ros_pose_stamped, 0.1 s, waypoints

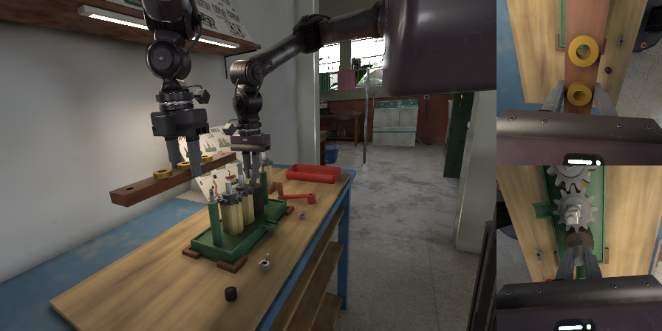R 473 -51 162, 0 3 -100, 100 -2 0, 15. L 480 199 248, 0 0 -100, -100 3 0, 43. Base. Camera 119 543 376, 51 -82 -26, -86 -50 -8
right_pose: {position: {x: 0.4729, y: -0.0512, z: 0.1618}, orientation: {x: -0.716, y: -0.698, z: -0.009, w: 0.009}}
right_gripper: {position: 0.0155}
left_pose: {position: {x: 0.4802, y: 0.1988, z: 0.2481}, orientation: {x: 0.696, y: -0.718, z: -0.001, w: 0.000}}
left_gripper: {position: 0.0434}
base: {forward: 0.0000, left: 0.0000, turn_left: 0.000}

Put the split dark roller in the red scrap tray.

right_pose: {position: {x: 0.4717, y: -0.0562, z: 0.1763}, orientation: {x: -0.715, y: -0.698, z: -0.021, w: 0.022}}
right_gripper: {position: 0.0000}
left_pose: {position: {x: 0.4796, y: 0.1975, z: 0.2501}, orientation: {x: 0.695, y: -0.719, z: 0.001, w: 0.000}}
left_gripper: {position: 0.0334}
base: {forward: -0.0004, left: 0.0005, turn_left: 0.000}
